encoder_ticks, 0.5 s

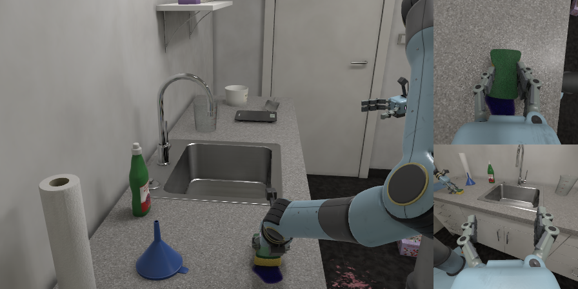R joints 8 38 62 -58 81 -104, 466 -351 1114, 40 90 -15, 91 -41 3, 104. L joints -37 41 100 -106 29 -55, 276 364 936, 53 -37 -76, -58 -81 -1, 41. Torso joints 708. Camera -293 953 1537, 74 -56 -37, -60 -80 -1
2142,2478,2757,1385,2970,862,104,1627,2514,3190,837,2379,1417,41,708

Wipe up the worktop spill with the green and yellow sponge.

2142,2478,2758,1384,2970,862,104,1633,2505,3179,838,2384,1405,39,708
